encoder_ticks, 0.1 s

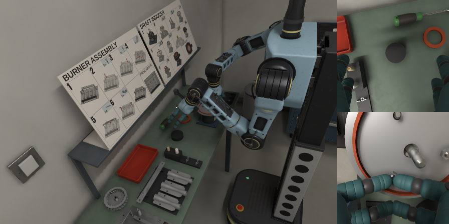R joints 56 31 -82 112 58 -95 75, 366 -78 85, 1 -8 -100, 100 7 0, 0, tips 19 -8 109, 19 8 109, -19 5 107, -19 -5 107. L joints 2 -6 -3 134 0 -107 78, 447 185 185, 48 -12 -87, -25 -97 0, 112, tips 19 66 131, 19 -66 131, -19 -66 131, -19 66 132. Torso joints 781. Base. Camera 49 920 876, 42 -66 -62, -89 -44 -13
2682,2404,1117,3325,2707,962,2897,0,19,-8,109,19,8,109,-19,5,107,-19,-5,107,2066,1977,2013,3574,2051,834,2930,112,19,66,131,19,-66,131,-19,-66,131,-19,66,132,781,0,0,2048

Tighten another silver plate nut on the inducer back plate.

2662,2396,1136,3321,2703,941,3022,0,19,3,100,19,-7,95,-19,-7,96,-19,7,96,2067,1977,2013,3574,2051,834,2930,112,19,66,131,19,-66,131,-19,-66,131,-19,66,131,781,0,0,2048
